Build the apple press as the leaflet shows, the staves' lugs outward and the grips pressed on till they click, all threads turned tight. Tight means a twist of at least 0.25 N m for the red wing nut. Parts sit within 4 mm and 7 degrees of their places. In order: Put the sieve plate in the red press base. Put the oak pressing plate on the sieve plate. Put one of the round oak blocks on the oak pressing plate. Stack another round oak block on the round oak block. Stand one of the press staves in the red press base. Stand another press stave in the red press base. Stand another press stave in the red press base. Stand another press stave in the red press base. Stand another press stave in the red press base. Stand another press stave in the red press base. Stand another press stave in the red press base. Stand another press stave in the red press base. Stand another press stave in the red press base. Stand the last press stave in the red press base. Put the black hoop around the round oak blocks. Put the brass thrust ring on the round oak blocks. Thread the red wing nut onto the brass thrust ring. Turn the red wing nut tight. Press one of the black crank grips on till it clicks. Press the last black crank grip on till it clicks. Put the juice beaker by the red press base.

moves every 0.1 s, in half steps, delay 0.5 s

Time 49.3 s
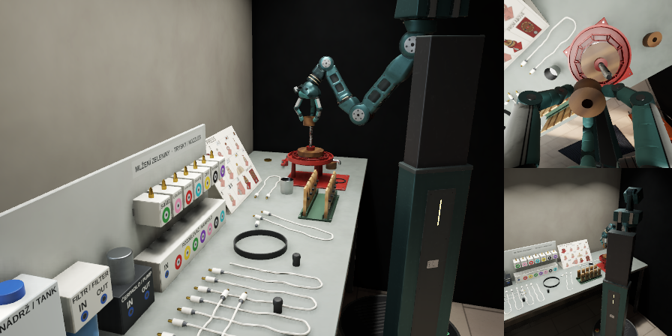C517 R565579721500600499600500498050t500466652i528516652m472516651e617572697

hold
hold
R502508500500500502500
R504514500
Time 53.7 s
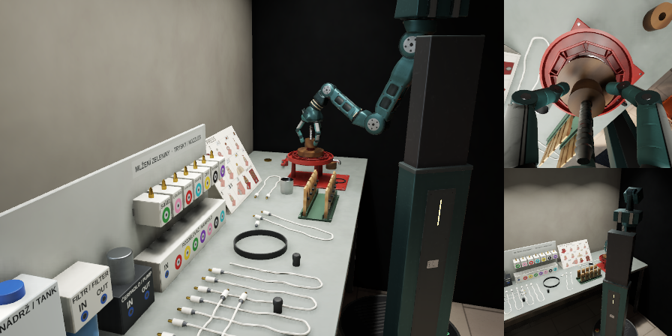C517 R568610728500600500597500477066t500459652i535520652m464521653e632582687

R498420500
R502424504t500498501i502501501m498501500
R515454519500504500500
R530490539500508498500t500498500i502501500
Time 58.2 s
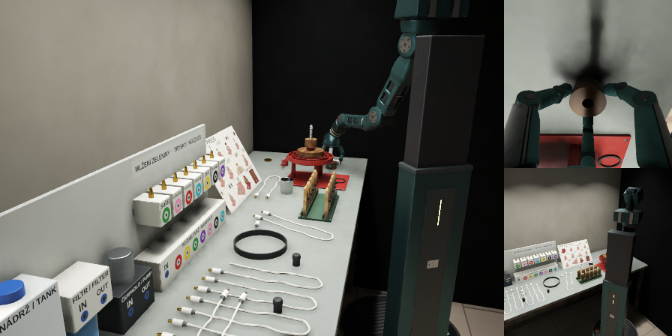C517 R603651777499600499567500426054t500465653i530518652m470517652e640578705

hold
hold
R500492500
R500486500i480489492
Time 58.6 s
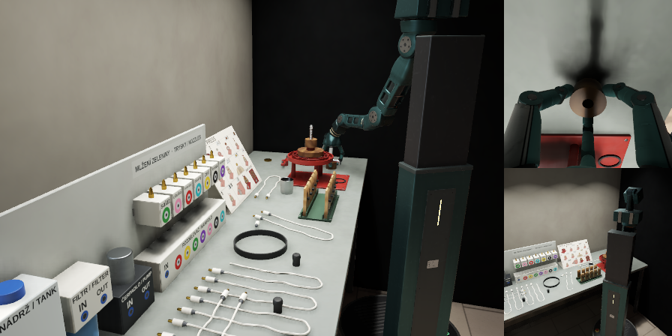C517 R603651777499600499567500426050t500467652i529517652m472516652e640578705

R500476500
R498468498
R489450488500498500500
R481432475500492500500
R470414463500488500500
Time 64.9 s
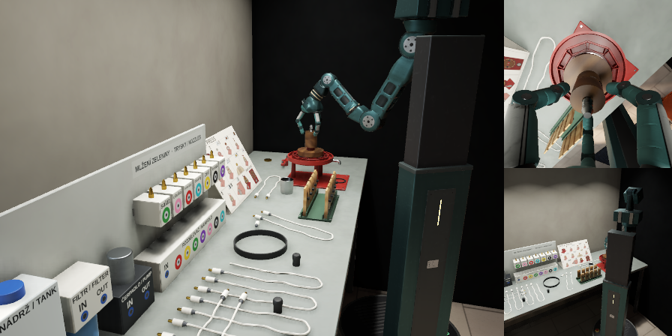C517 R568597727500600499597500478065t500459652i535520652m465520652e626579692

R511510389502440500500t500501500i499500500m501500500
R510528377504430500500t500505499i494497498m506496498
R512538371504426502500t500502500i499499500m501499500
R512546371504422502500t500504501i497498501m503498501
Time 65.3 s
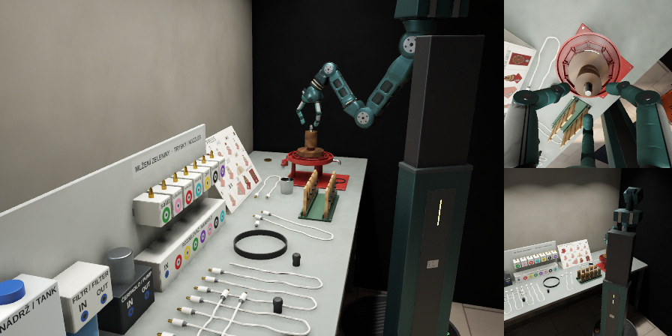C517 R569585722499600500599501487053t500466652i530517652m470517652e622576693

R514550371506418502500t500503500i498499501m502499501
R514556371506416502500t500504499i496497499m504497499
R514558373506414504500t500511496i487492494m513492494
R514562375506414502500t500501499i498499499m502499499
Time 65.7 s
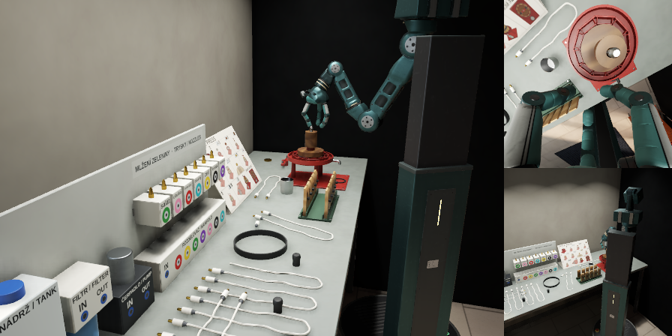C517 R571588701499600502596501527041t500471652i525514651m475514651e627581682

R516564377506414502500t500505499i493496498m507496498
R517564381506418502500t500494502i506504503m494504503
R515564389504422502500t500496502
R514560405502432502500
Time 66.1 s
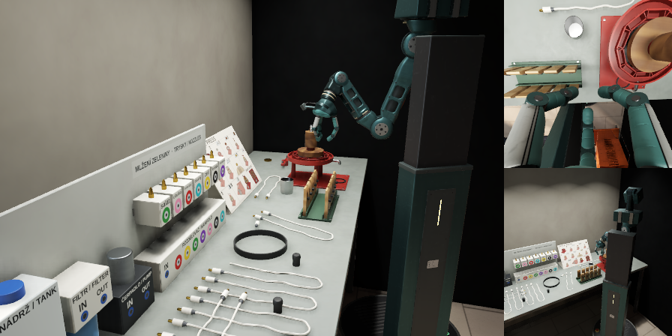C517 R573598675495600506566499576033t500476652i522512652m479512652e636586672

R511554423500444502500
R506542456500468502500
R501528484
R500518500
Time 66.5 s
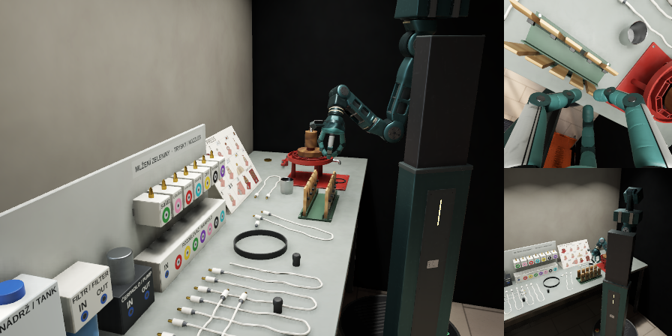C517 R577611650490599507512494599025t500478651i518510651m483510651e641587666

R500510502
hold
R500502500
hold
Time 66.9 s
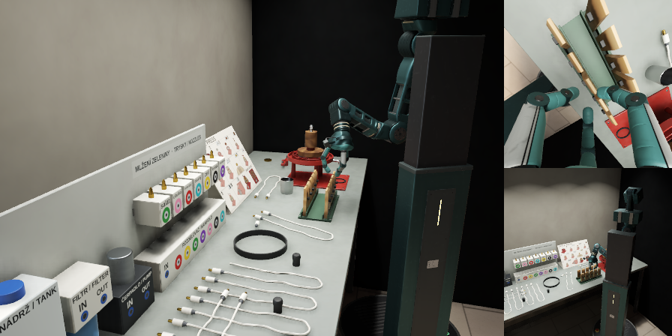C517 R578621637486599505479492598033t500475652i522512652m479512652e643587664

hold
R496518502
R492536506
R494540506
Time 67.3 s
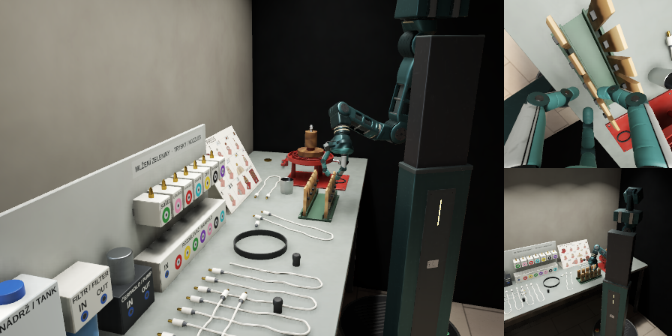C517 R578623637486599504480493598034t500475652i522513652m479512652e643587664

R498532502
R500524500
R500516500t500503500i499499500m501499500
R500510500t500505500i497498500m503498500
R500508500
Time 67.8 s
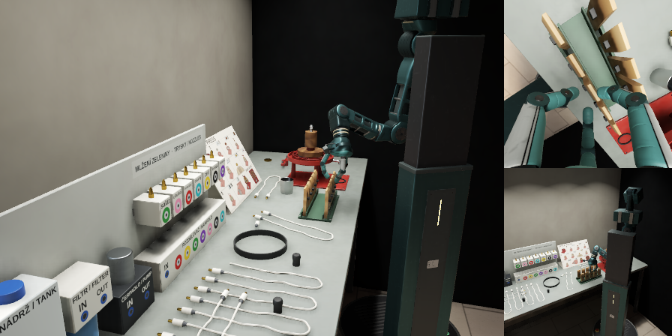C517 R577627638487599505480493598034t500475652i522513652m479512652e644587665

R500506500t500504500i497498500m503498500
Ri497498500m503498500
Ri499499500m502499500
Rt500507497i491495496m509495496
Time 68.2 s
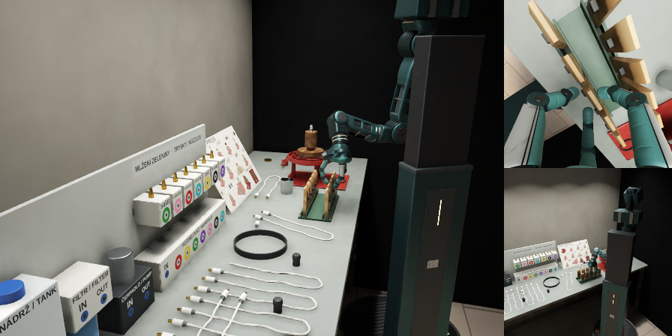C517 R577632638487599504480493598032t500476652i521512652m479512652e645587665

Rt500505500i497498500m503498500
Ri500500501m502499501
Rt500497501i503501501m501499502
Rm503498501
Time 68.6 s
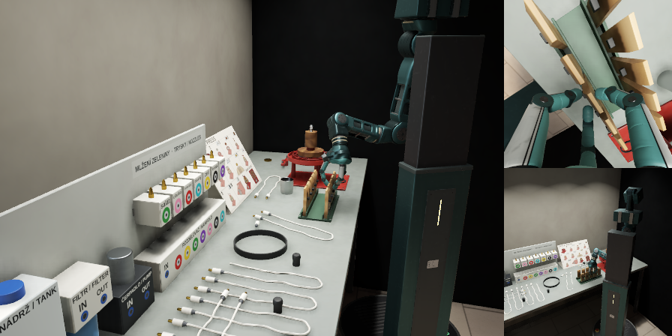C517 R577633638487599504480493598023t500481652i517510652m483510652e645587665

Rm504498500
Rm505497500
Rm505497500
Rm505497500
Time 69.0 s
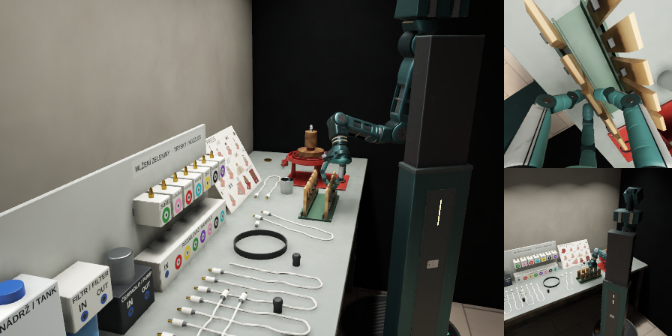C517 R577633638486599504480493598017t500485652i517510652m486508652e645587665

Rm506497499
Rt500505498i493496497m508496495
Rt500513494i483490491m516491488
Rt500520490i474485484m524486481
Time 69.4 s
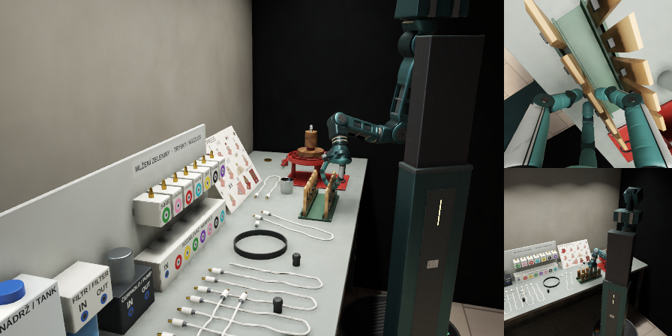C517 R577633638487599504480493598018t500482652i519511652m490506653e645587665

Rt500516491i473485483m523486480
hold
Rt500509494
R498498500m523487481
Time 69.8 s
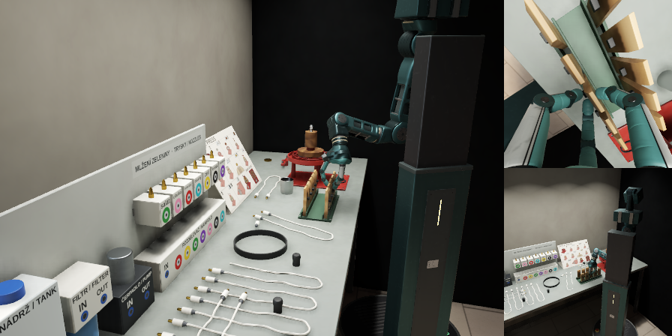C517 R577633638487599504480493598013t500484651i519511652m494503652e645587665

R498492500
R498482500500498500500
R500472500
R500466500500500500500
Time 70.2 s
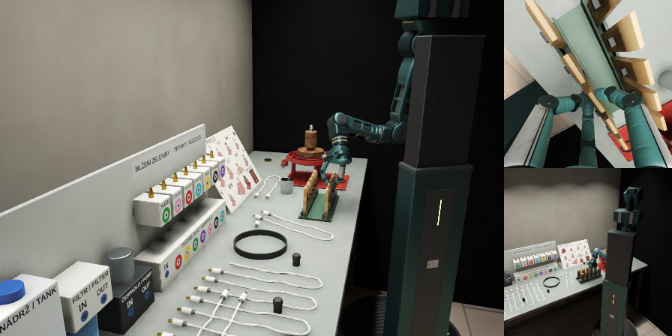C517 R577633638487599504480493598006t500493647i518510652m495503651e645587665

R498464500
R500470500
R502482500
R502494500
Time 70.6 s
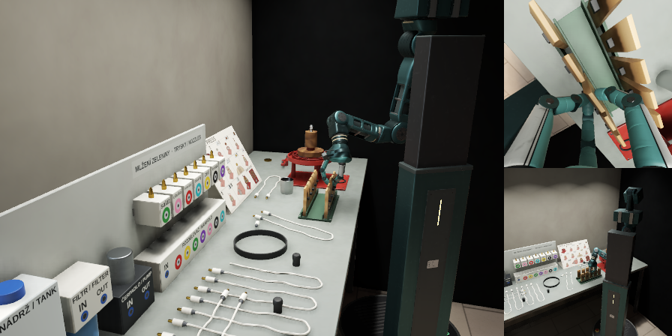C517 R577630638487599504479493598006t500493647i518510652m495503651e644587665

hold
hold
R500490500
R500478500
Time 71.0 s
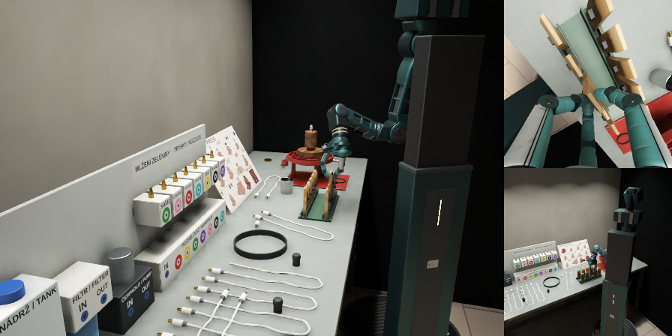C517 R577624638487599504480493598006t500493647i517510651m495503651e643587664

R500464500
R496454500498498504500
R480436505497488524500
R463422514494474544500
R447428526501460558500
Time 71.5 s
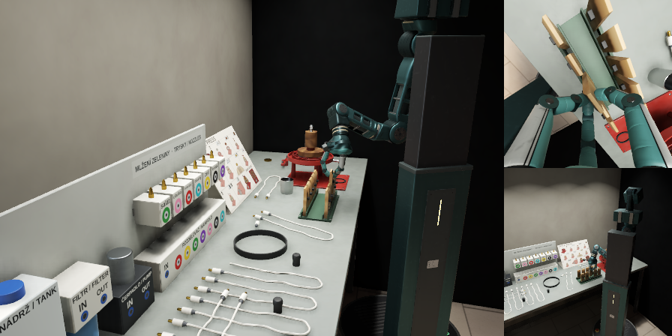C517 R577622638487599504479493598006t500493647i517510651m495503651e642587664

R436448537511454562500
R428478549521452555500
R427502559530454545500
R427522569540454534500
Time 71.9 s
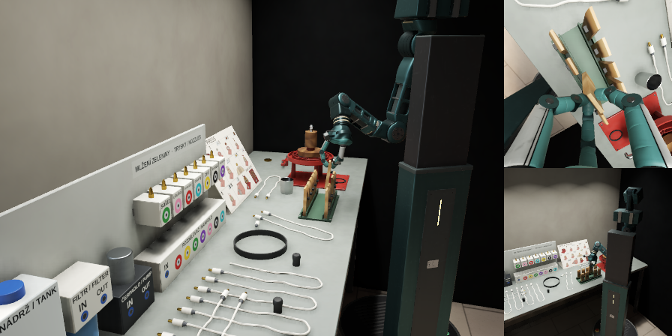C517 R573609639471596500472492596006t500493647i517510651m495503651e640587665

R427534577547454528500
R434540585553454520500
R438538591557452511500
R444532595560448503500
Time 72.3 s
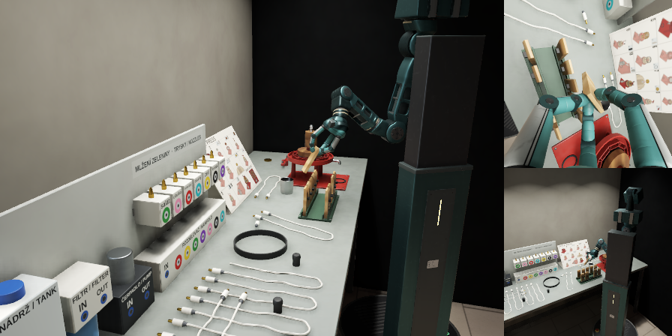C517 R556603650436577496448461577006t500493647i517510651m495503651e641587667

R450526598562446497500
R460516600562444489500
R469504602559442483500
R477490601555442477500
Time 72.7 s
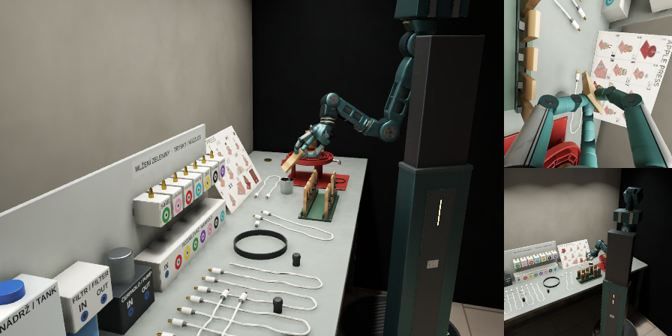C517 R544610665428570499437435543005t500493647i517510651m495503651e634585669

R486480599551442472500
R496470594543442466500
R504462592536444462500
R514454589530444463500
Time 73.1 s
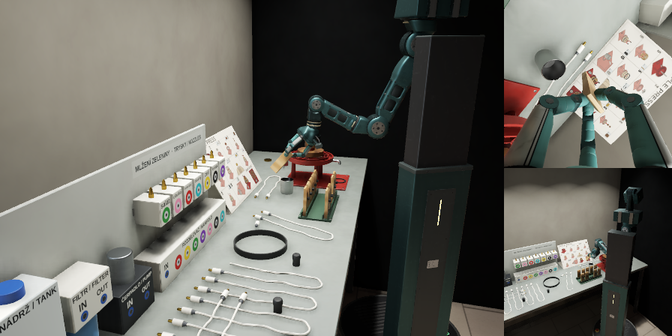C517 R535614686432574500427433486005t500493647i517510651m495503651e623581673

R520450585524442461500
R528452579518438461500
R529456575514434461500
R533466569512428461500
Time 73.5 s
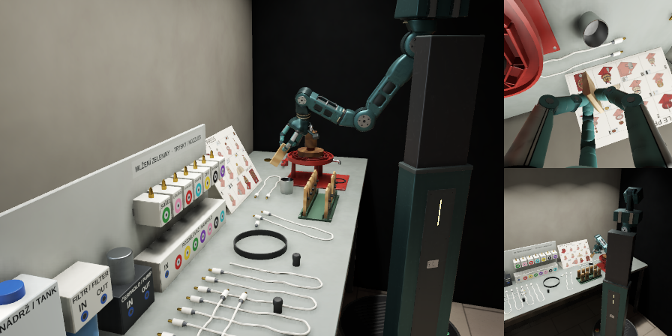C517 R535609706450587500431460439005t500493647i517510651m495503651e611574679

R533476561508424464500
R532492549505420468500
R528502537501424472500
R517512521501450482500
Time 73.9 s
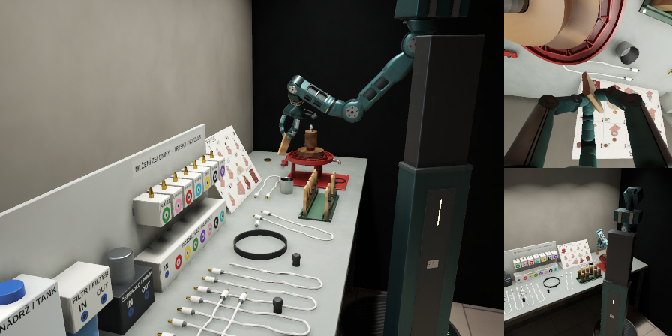C517 R540600722477597496457486411005t500493647i517510651m495503651e603567687

R506516506
R502516498
R500510498500500502500
hold
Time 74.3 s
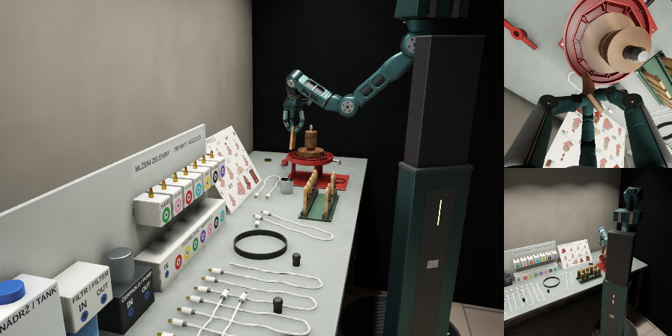C517 R547597733503600494508494400005t500493647i517510651m495503651e602564693

hold
R502500500
hold
R500500500
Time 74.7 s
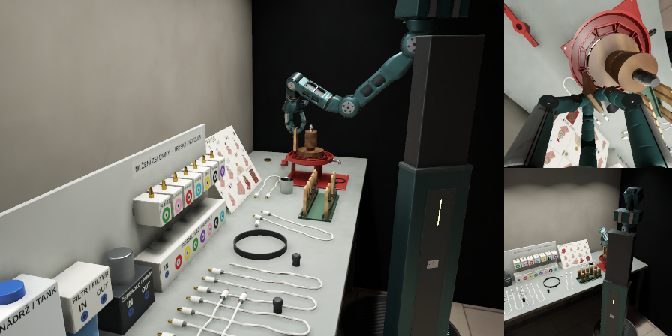C517 R548600734506600495517494402005t500493647i517510651m495503651e603565693

R498502500
R498504502498498498500
R498508502
R500510502
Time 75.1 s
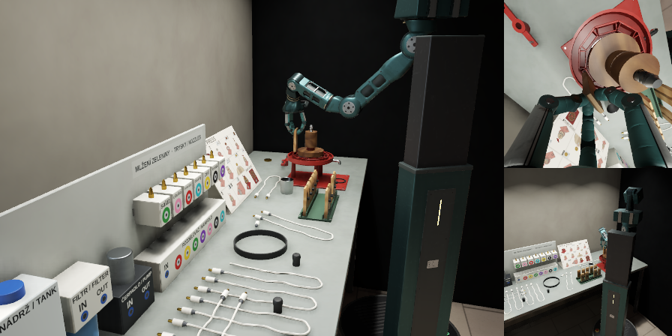C517 R548600734506600495517494402005t500493647i517510651m495503651e604565692

R500512500
R502512498
R500512498
R500512500
R500512500
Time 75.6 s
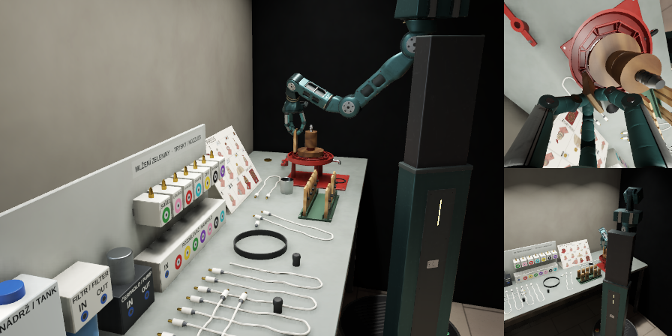C517 R548601734507600494518493402005t500493647i517510651m495503651e603565693

R502514500
R502512500
R502512500
R500510500
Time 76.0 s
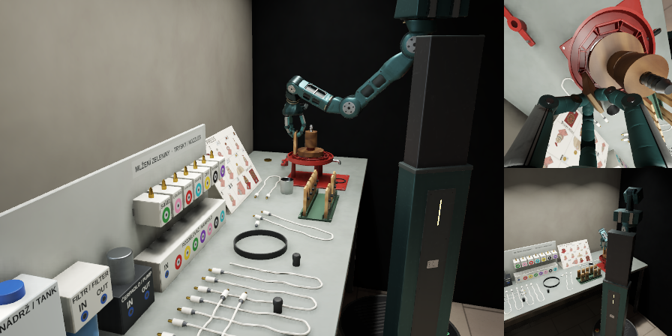C517 R548604734506600494518493402005t500493647i517510651m495503651e604565693

R500508500
hold
R502502500
hold
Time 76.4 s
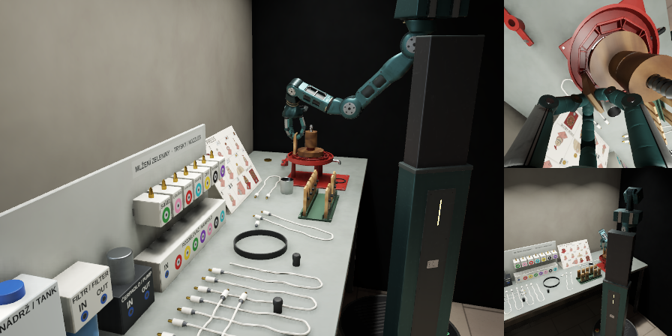C517 R548607734506600494518493402005t500493647i517510651m495503651e605566692

hold
Rt500506496i478487487m518489485
Rt500497501i488493494m505497494
Rt500489504i498499500m491505500
Rt500487505i500500501m488507502
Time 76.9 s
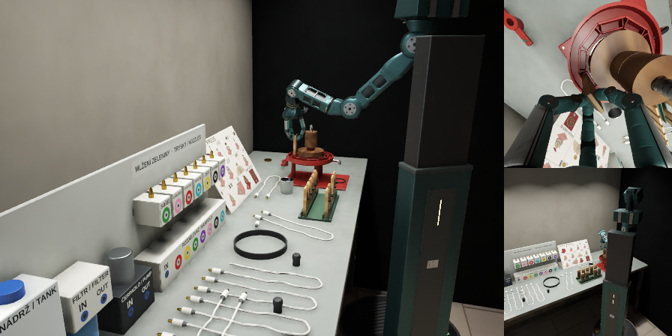C517 R548608734506600494518493402006t500493647i517510651m495503651e605566692

Rt500487505i501500501m487508502
Rm489506502
R500496500t500493501i505503501m492505501
R500490500t500496499i505503500m496502500
R500484500t500498499i504502500
R500478500
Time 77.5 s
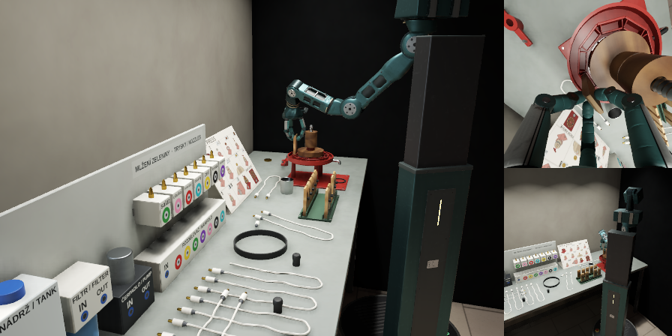C517 R548608734507600494518493402019t500482651i517510652m487508651e605566692

R500468500
R500458500
R497456478502494502500
R498460448502484502500
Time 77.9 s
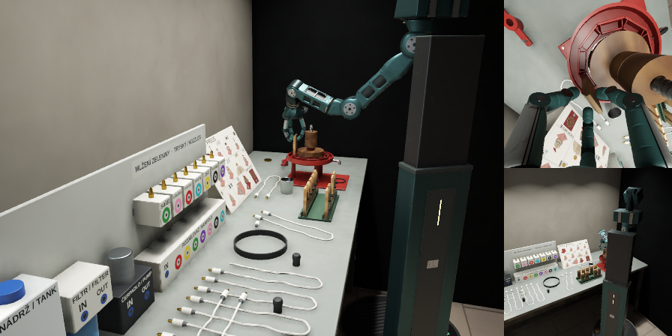C517 R548607734507600494518493402034t500474652i521512652m478513653e605566692

R504478414502480500500
R511494393502484500500
R521518381
R529534379502500500500
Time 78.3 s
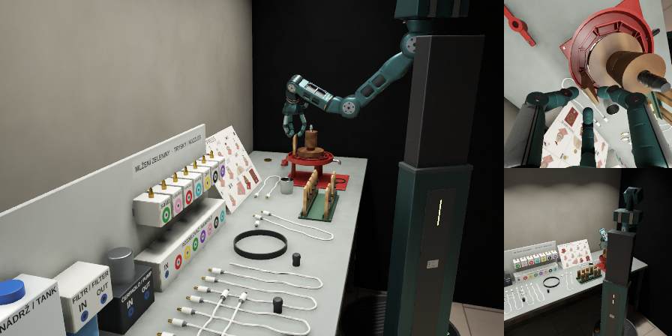C517 R548600734506600495518494402035t500474652i522513652m478513652e603565692

R533548378502506500500
R535554380500508500500
R537560386500508500500
R535562390500508500500
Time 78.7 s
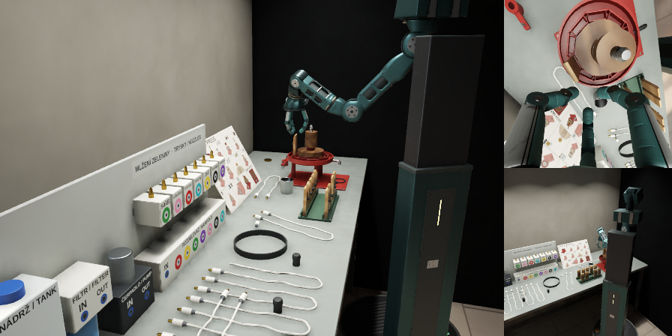C517 R549596716506600497529496404035t500474652i522513652m478513652e607571681

R532562402500508498500
R526560419498506498500
R518548449
R507532480
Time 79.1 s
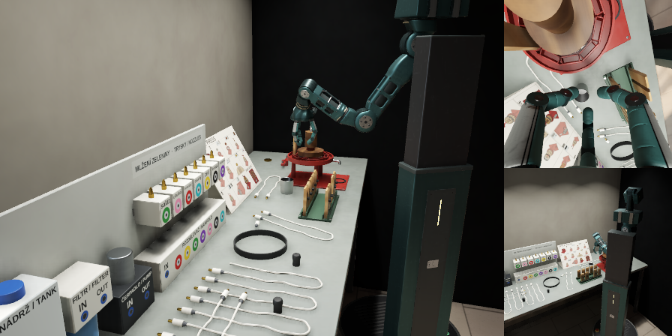C517 R556606691505600499526497403035t500474652i522513652m478513652e618579669

R502518498
R500512502
hold
R500502500
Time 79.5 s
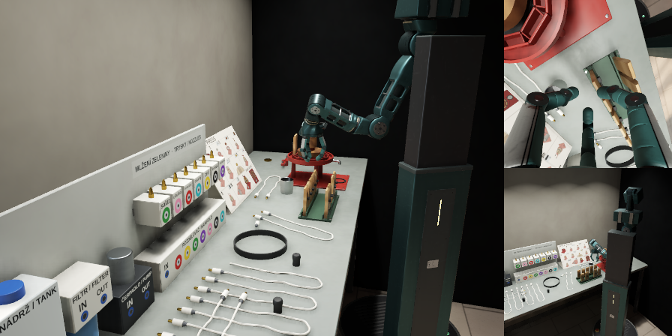C517 R562619672506600499521498402035t500474652i522513652m478513652e625582663

hold
hold
hold
R500518500
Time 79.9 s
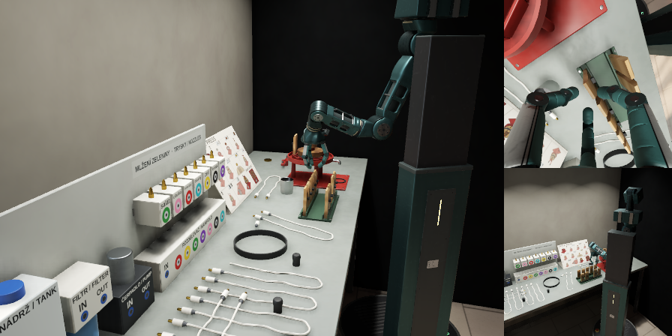C517 R563622671506600498521497402035t500474652i522513652m478513652e626582663

R502536498500502500500
R502540498
R502532498
R500524500
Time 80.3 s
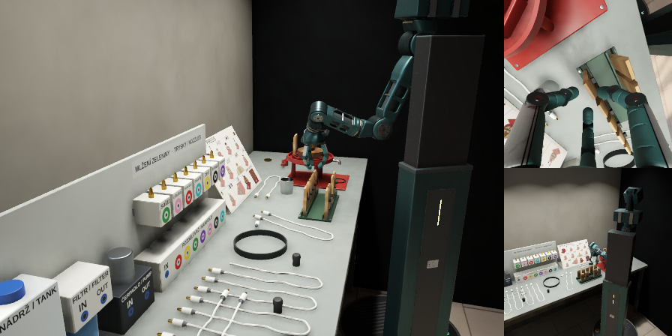C517 R563623671506600498521497402035t500474652i522513652m478513652e626582663

R500518500t500502500i498499500m502499500
R500512500t500504500i496497500m504498500
R500508500t500504500
Rt500504500i496497500m504498500
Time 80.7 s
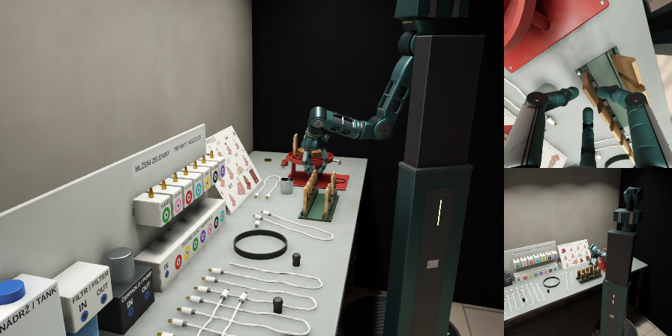C517 R563630671506600498520497402035t500474652i522513652m478513652e627583663

Rt500501500i499499500m501499500
R500500500t500505498i493496497m507496497
Rt500501500i498499500m501499500
Rt500503501i496498501m503498501
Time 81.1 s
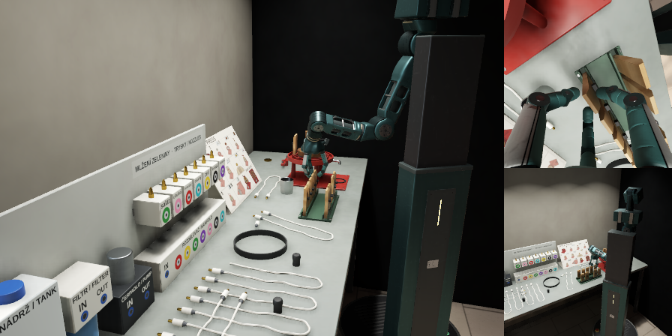C517 R563632671506600498520497402028t500478652i519511653m481511652e628583663

Rt500502501i502501501m497501501
Rt500504501
Rt500505500
Rt500505500
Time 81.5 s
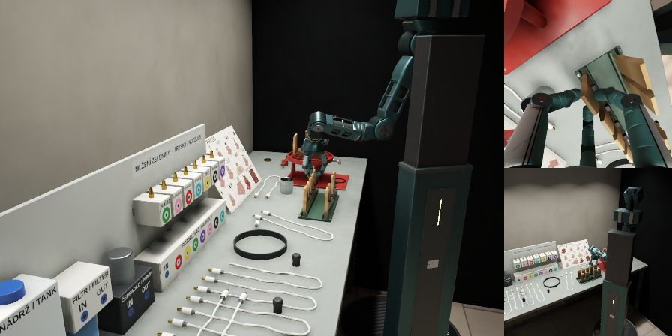C517 R563633671506600498520497402020t500481651i515509652m485509651e628583663

Rt500506500
Rt500506500
Rt500505498i492496497m506497498
Rt500511493i482490490m516491492
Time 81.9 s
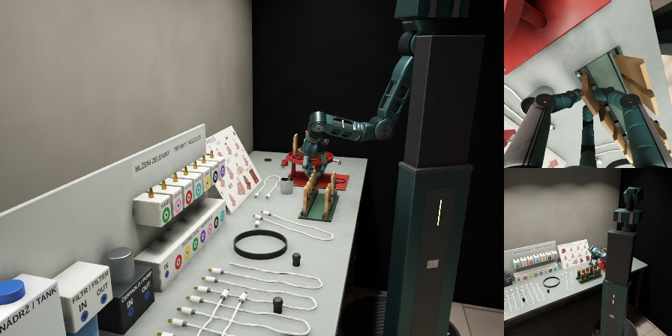C517 R563633671506600498520497402021t500484653i517510653m483510652e628583663

Rt500517488i473485482m524486485
R500498500t500518488i473485481m520488486
R500492500t500516490i472484481m513493491
R500484500i473485483m514492490
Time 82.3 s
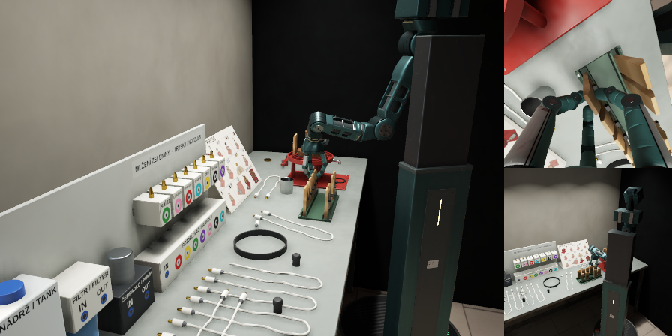C517 R563633671506600498520497402015t500490653i517510653m485509651e628583663

R500472500
R500464500
R500464500
R500470500
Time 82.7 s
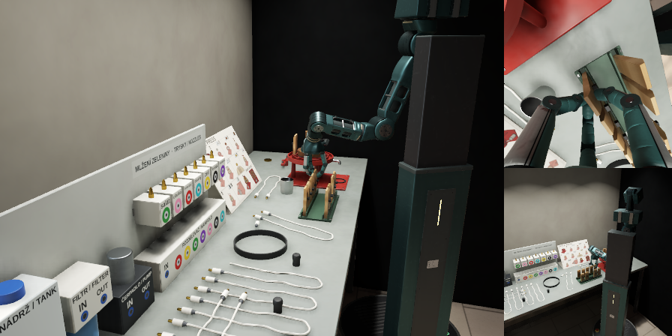C517 R563632671506600498520497402006t500493650i516510652m493504647e628583663

R500482500
hold
hold
hold
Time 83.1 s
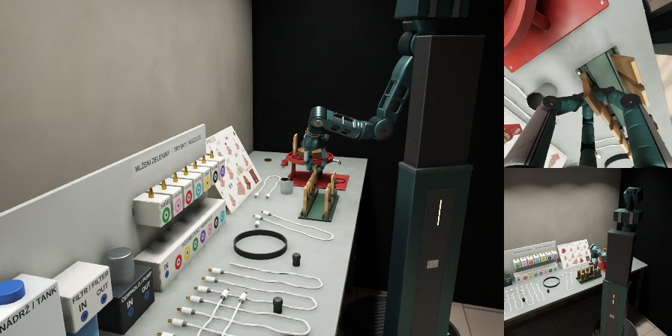C517 R563626671506600498520497402006t500493650i517510652m493504647e627583663

R488498539510532504500
R471496577520564507500
R455496604525582513500
R443498611523582519500
R431500605515580525500
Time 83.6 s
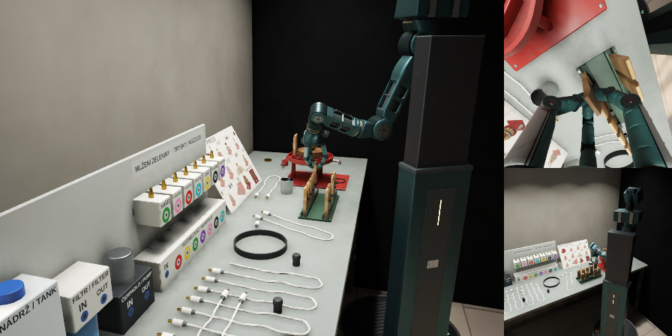C517 R563624671506600498519497402006t500493650i517510652m493504647e626583663

R422500594505580530500
R426498579497582532500
R433496573491582532500
R449492566487584529500
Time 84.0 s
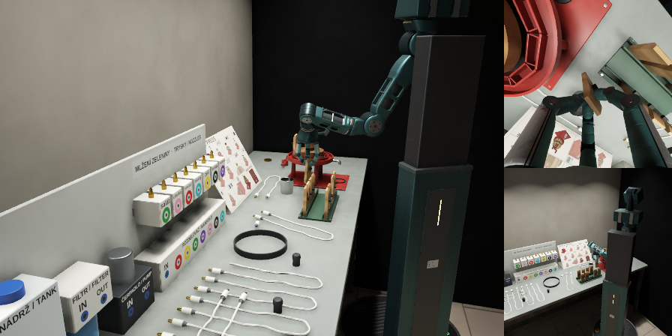C517 R554623689500599511470510405006t500493650i517510652m493504647e615577667

R463490562485586523500
R479484557485588517500
R488480553487588515500
R496478548487588513500
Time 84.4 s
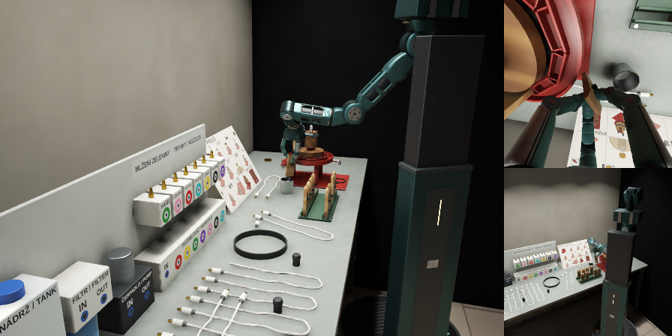C517 R539623707486598515422499438006t500493650i517510652m493504647e598565677

R502476546487590513500
R504472546489590513500
R506472546490590510500
R506470546490590510500
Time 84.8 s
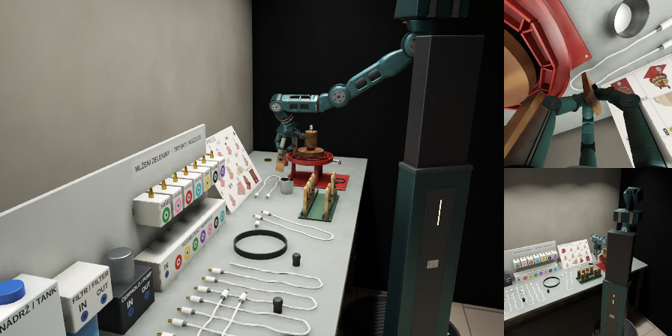C517 R533620719482597515402483495006t500493650i517510652m493504647e588549689

R510470546492590510500
R514470545493590512500
R520468545495590512500
R530464543494588510500
